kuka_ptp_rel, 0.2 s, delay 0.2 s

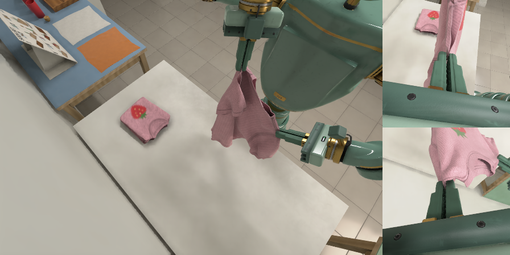R joints 121 23 -69 82 -127 134 154, 469 -85 594, 27 21 -94, -66 75 -2, 3. L joints 123 56 -117 113 -37 39 -75, 451 97 431, 14 -87 -47, -99 -11 -8, 3. Torso joints 401. Base. Camera 786 67 948, -28 -31 -91, -71 71 -2

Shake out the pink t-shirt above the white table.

R: PTP_REL {A1 -0.12, A2 0.40, A3 0.04, A4 0.45, A5 -0.74, A6 0.43, A7 2.78}
R: GRIP(3.6)
L: PTP_REL {A1 6.06, A2 -1.74, A3 -2.25, A4 -1.54, A5 -4.52, A6 4.69, A7 3.31}
L: GRIP(1.5)
